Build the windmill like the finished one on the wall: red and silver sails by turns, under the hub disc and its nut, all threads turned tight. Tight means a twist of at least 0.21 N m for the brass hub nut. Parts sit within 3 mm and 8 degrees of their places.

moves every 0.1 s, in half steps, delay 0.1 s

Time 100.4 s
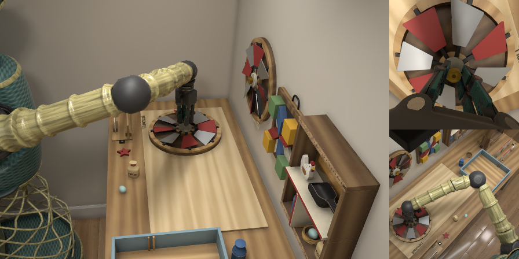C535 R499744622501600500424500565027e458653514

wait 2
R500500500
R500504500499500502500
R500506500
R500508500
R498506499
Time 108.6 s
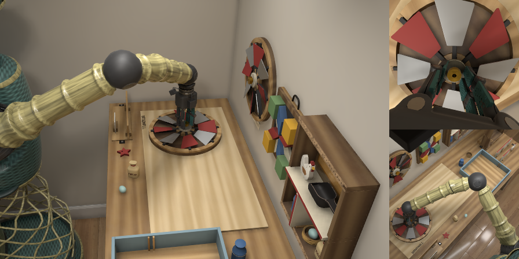C535 R499748622501600500566500575037e452641523

R500498500500396500500
R500500500499396502500
R499500502499398502500e518538479
R499500502500398500500
R498500499500398500500e519546475
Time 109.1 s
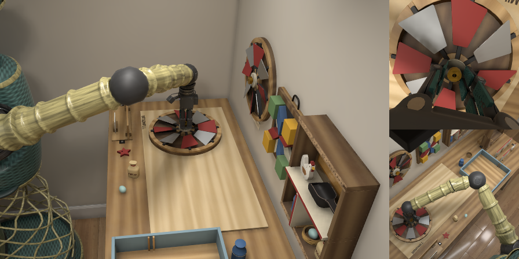C535 R499748622500600500473500596037e457652516

R497498501500396500500e519550475
R500500500500404500500
R499500502500442500500
R499498502500480500500
hold
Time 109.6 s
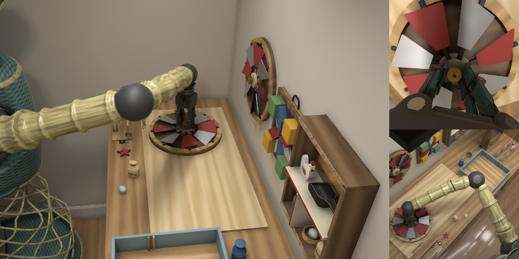C535 R499747622501600500414501551037e460659513

hold
R498500499500520500485
R498500499500544500500e497494501
R499500502500572500500
R500500500500594500500
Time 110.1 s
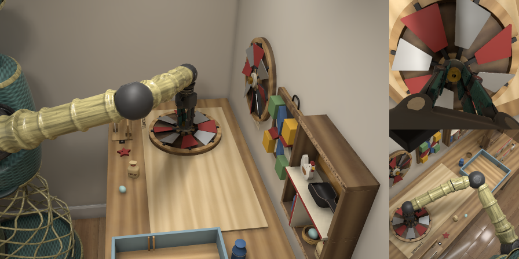C535 R499748622501600500428500570027e459657514

R500500500500602500500e489470513
R500500500500606500500
R500500500500606500500e486468516
R500500500500606500500
R500500500500606500500e482464521
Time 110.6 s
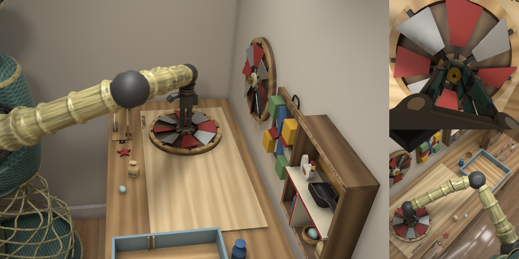C535 R499748622500600500519500598027e455648518

R500500500498606499500
R500500500498606499500e480462527
R500500500498606499500
R501500498498606499500e476460532
R501500498498604499500
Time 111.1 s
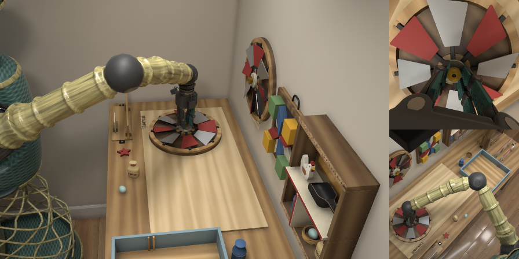C535 R499748622500600501593500536027e450638526

R501500498498604499500e473460537
R501500498498606499500
R501500498498606499500
R501500498498606499500e466460550
R501500498498606499500
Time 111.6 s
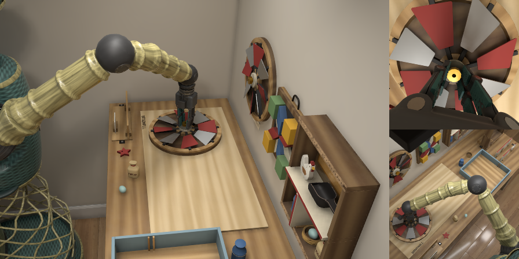C535 R499748622500600501580501440027e442627537

R501500498498606499500e462464555
R501498498498606499500
R501498498498606499500
R501498498498606499500e459472566
R501498498498604499500
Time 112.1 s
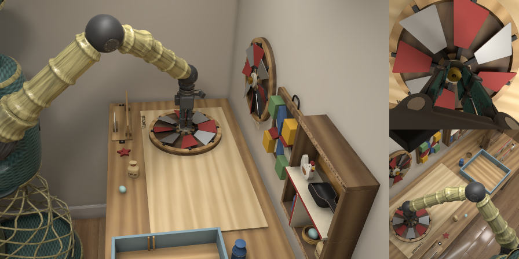C535 R499748622500600501490501400027e431618553

R501498498498604499500
R501498498498606499500e455486569
R501498498498606499500
R501498498498606499500
R501498498498606499500e456498574
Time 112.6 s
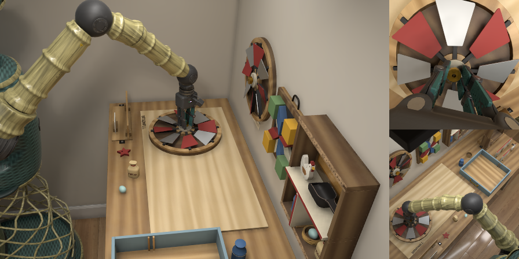C535 R499748622500600501411500455027e420615572

R501498498498604499500
R503498499498598499500
R503498499498592499500e466508558
R503498499498588499500e481504532
R503498499498588499500e492502512
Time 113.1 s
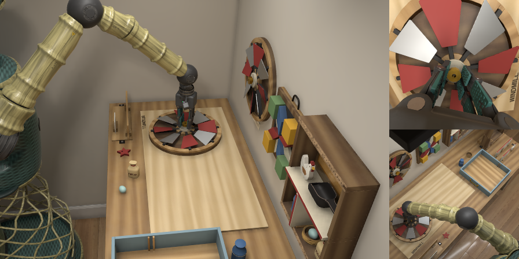C535 R499748622500600501411500546027e411616586

R503498499498576499500e496500505
R503498499499542497500
hold
hold
R500500500500500500500
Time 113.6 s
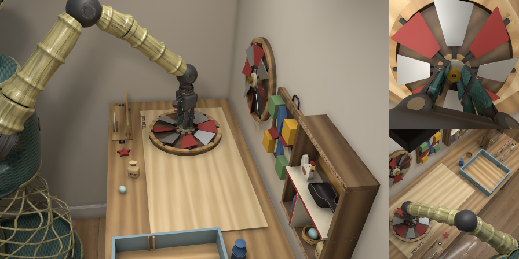C535 R499748622500600500440500580027e411616588

hold
hold
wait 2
R500500500500500500500
hold
hold
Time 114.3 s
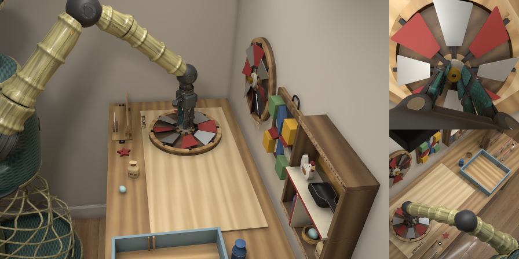C535 R499748622500600500441500581027e411616588

hold
R501498498500478500510
R503498499500454500500
R501500498500426500500
R498502499500404500500e539494435
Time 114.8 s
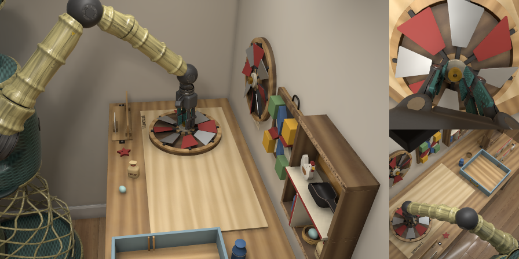C535 R499748622500600500418500557037e414615582

R499500502500396500500
R500498500499396502500e543500428
R499498502499396502500
R499500502500394500500
R498502499500394500500e543514430
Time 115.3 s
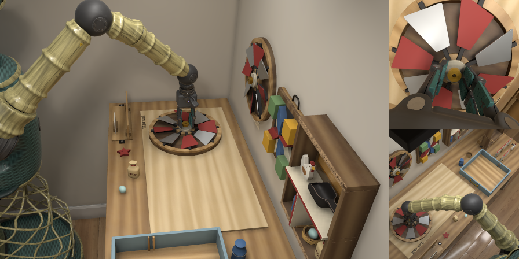C535 R499748622501600500408500460037e425615563

R498500499500396500500
R500498500500396500500
R499500502499396502500e543528434
R499500502499396502500
R501500498500394500500
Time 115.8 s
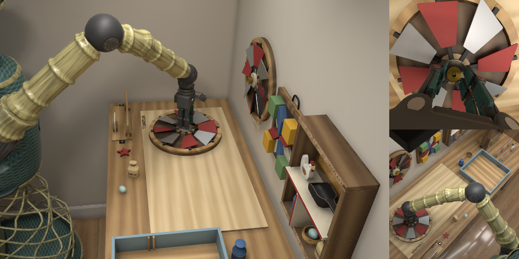C535 R499748622500600500485500401037e437622545

R498500499500394500500e539536441
R497500503500396500500
R500502500499396502500
R500500500499396502500e535542453
R499500502500396500500
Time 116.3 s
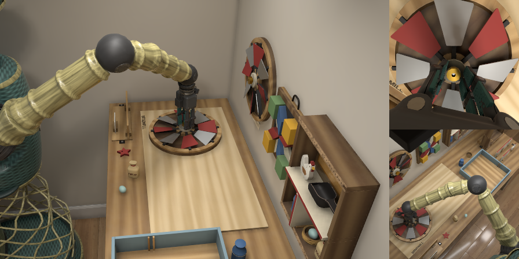C535 R499748622500600500576500435037e446632531

R499500502500394500500e529542459
R497500501500394500500
R500500500500396500500
R500500500500396500500e523540470
R500500500499394502500
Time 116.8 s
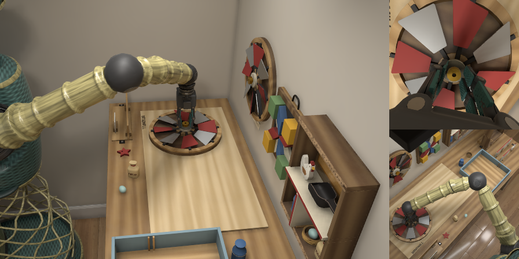C535 R499747622501600500595499530037e453643521

R498502499499394502500e519540475
R499500502500394500500
R497500501500396500500e515536480
R500498500500396500500
R500500500500394500500e515534482
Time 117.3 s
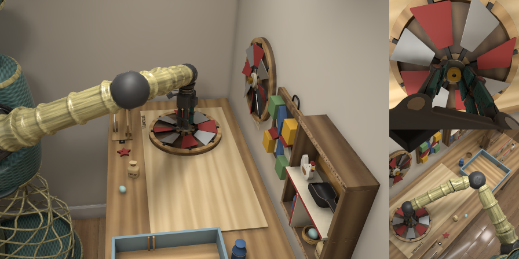C535 R499748622500600500525500597037e457653516

R499500502500394500500
R497500501500394500500e511532485
R497500501500394500500
R500500500500396500500e510530489
R500500500500404500500
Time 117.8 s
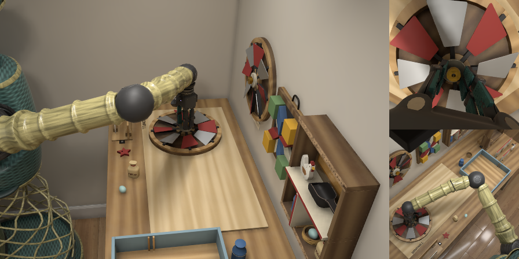C535 R499748622501600500431501573037e461662512

R500500500499438502500
hold
hold
hold
R499500502501520498485
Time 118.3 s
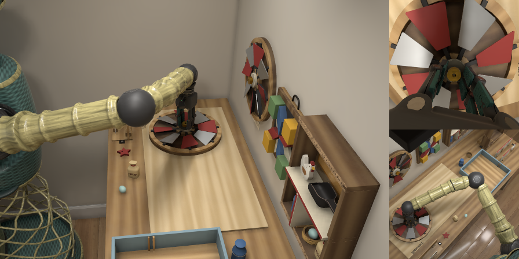C535 R499748622500600500414500551037e461663511

R499500502501542498500e497494501
R498498499500568500500
R498500499500590500500e493478508
R500500500500602500500
R500500500500606500500e490472511
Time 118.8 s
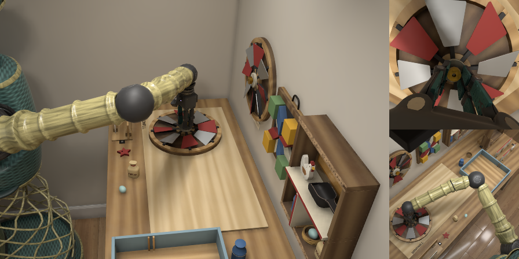C535 R499748622500600500467500594027e460658513

R500500500500606500500
R500500500500606500500e489468515
R500500500500606500500
R500500500500606500500e486468516
R500500500500604500500
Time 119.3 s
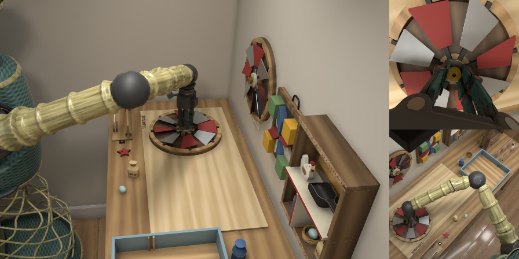C535 R499748622500600500563500578027e456650517

R500500500500604500500e482464521
R500500500498606499500
R500500500498606499500e480462529
R500500500498606499500
R500500500500606500500e476460532
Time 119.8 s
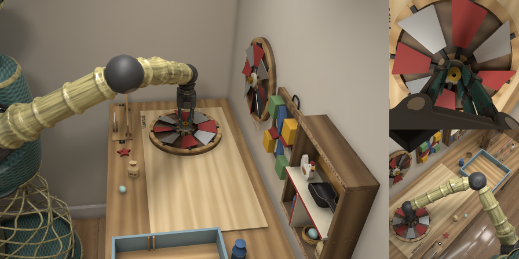C535 R499748622500600500599500488027e451639525

R500500500500606500500
R500500500498604499500e474460540
R500500500498604499500
R500500500498606499500e468462546
R500498500498606499500
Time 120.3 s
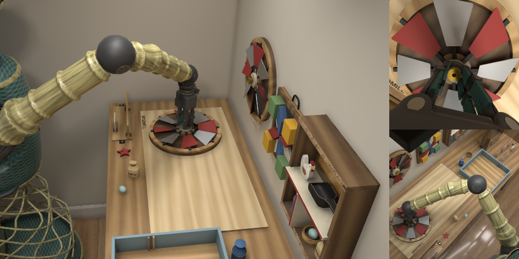C535 R499748622500600501542501409027e443629535

R501498498498606499500
R501498498498606499500e462464555
R501498498498604499500
R501498498498604499500
R501498498498606499500e459472566
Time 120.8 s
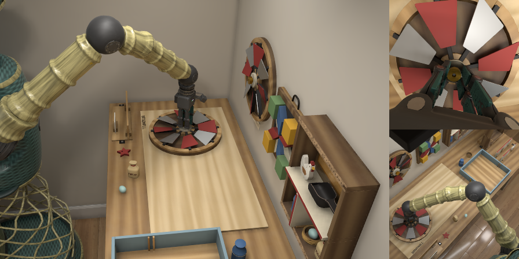C535 R499748622500600501446501416027e433619551

R501498498498606499500
R501498498498606499500e455482569
R501498498496606499500
R501498498496604499500e455490571
R501498498498604499500
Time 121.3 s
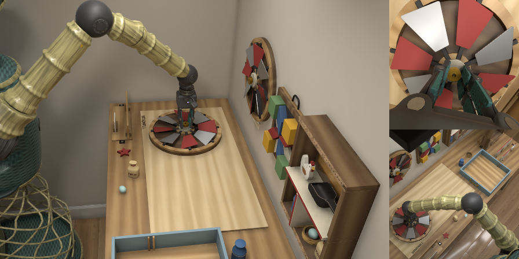C535 R499748622500600501400500502027e422615569

R501498498498606499500
R501498498498606499500e456502574
R501498498498600499500
R503498499498564499500
hold
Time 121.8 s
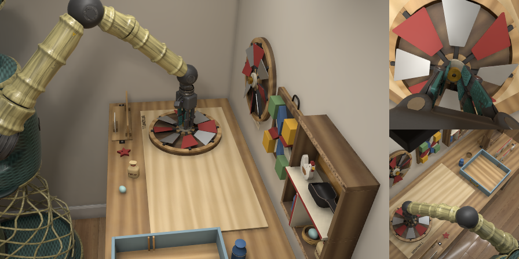C535 R499748622500600501438499579027e412616586

hold
R501500498500500500500
hold
hold
hold
R501498498499478497510
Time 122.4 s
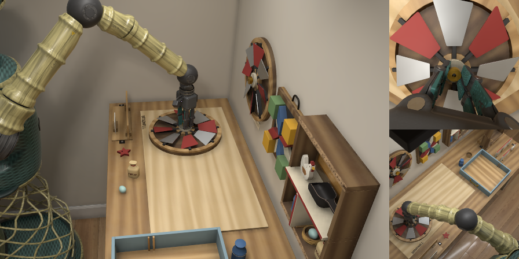C535 R499748622499600501440499580027e412616586

R501498498499454497500
R501498498500428500500
R500500500499406502500e541496436
R499500502500396500500
R499500502500394500500
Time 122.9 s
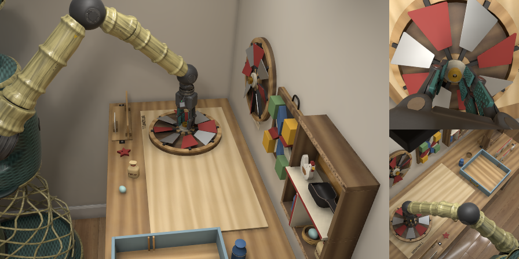C535 R499748622500600500405500531037e419614573

R498500499500394500500e543508430
R500500500500394500500
R500500500499396502500e545516431
R499500502499396502500
R497500501500394500500e544522432
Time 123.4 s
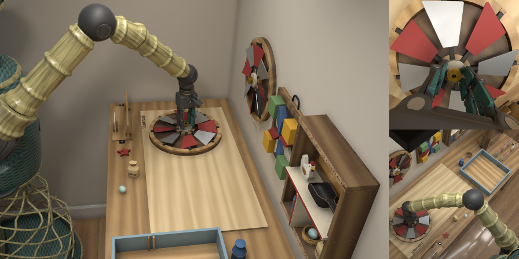C535 R499748622500600500424500435037e431618555

R498500499500394500500
R500500500500396500500
R499500502500396500500e539536441
R499500502499396502500
R501500498499394502500
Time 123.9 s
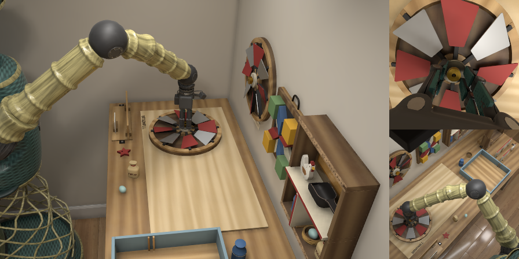C535 R499748622501600500515500401037e441627538

R500500500500394500500e534538450
R497500501500396500500
R498500499500396500500
R497502501500394500500e529544459
R499500502499394502500
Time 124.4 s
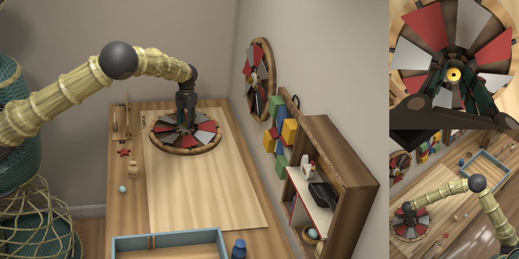C535 R499748622501600500592499461037e450637526

R500500500499396502500
R499500502500396500500e523540470
R499500502500394500500
R500502500500394500500
R500500500500396500500e517538476
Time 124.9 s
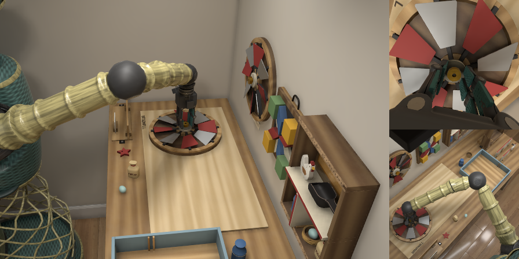C535 R499748622501600500582500558037e455648519

R497498501500396500500
R498500499499394502500e515536480
R499500502499394502500
R500502500500396500500e513534486
R500500500500396500500
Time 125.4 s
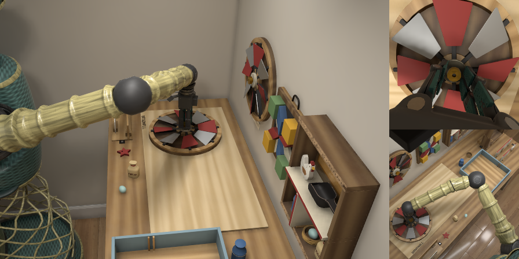C535 R499748622500600500495500600037e459657514

R500500500500398500500e510530489
R499498502500400500500
R497500501500402500500e508526490
R500498500500434500500
R500502500
